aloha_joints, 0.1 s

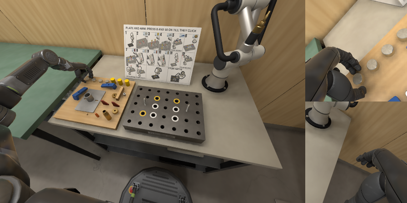R joints 65 114 -33 130 95 -70 37, 348 -420 241, 0 0 -100, 99 -17 0, 96, tips 15 -12 123, 21 106 124, 4 106 125, -13 107 122, -28 104 102. L joints 77 67 -66 59 97 -55 -27, 588 549 38, 0 0 -100, -98 22 0, 34, tips 15 -22 124, 24 -71 125, 6 -71 125, -10 -40 66, -22 -39 60. Torso joints 181. Base. Head 12 44. Camera 153 18 494, 58 15 -80, 20 -98 -3
[1.344, 1.167, -1.147, 1.037, 1.685, -0.955, -0.472, 0.35, 0.015, -0.022, 0.124, 0.024, -0.071, 0.125, 0.006, -0.071, 0.125, -0.010, -0.040, 0.066, -0.022, -0.039, 0.060, 1.131, 1.986, -0.568, 2.265, 1.656, -1.214, 0.648, 1.00, 0.015, -0.012, 0.123, 0.021, 0.106, 0.124, 0.004, 0.106, 0.125, -0.013, 0.107, 0.122, -0.028, 0.104, 0.102, 0.181, 0.000, 0.000, 0.000, 0.209, 0.767]

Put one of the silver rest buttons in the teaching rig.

[1.345, 1.167, -1.147, 1.036, 1.684, -0.956, -0.472, 0.32, 0.015, -0.024, 0.124, 0.024, -0.068, 0.125, 0.006, -0.068, 0.125, -0.009, -0.040, 0.066, -0.021, -0.039, 0.060, 1.131, 1.986, -0.568, 2.265, 1.656, -1.214, 0.648, 1.00, 0.015, -0.012, 0.123, 0.021, 0.106, 0.124, 0.004, 0.106, 0.125, -0.013, 0.107, 0.122, -0.028, 0.104, 0.102, 0.181, 0.000, 0.000, 0.000, 0.209, 0.767]
